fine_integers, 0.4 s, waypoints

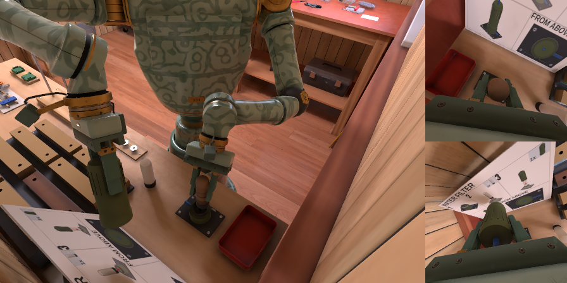R 607 -186 1152, 46 6 -89, -72 -56 -41, 54. L 531 -16 973, 48 -25 -84, -47 -88 -1, 33. Base. Camera 896 -47 1531, -69 10 -71, 11 99 3
60724,-18606,115206,-24991,12996,-5653,5351,53095,-1556,97271,28100,-7080,8298,3296,0,0,0

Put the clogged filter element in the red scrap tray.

60719,-18576,115221,-24993,12996,-5657,4345,58057,7682,97830,29053,-4604,8596,0,-4,8,3
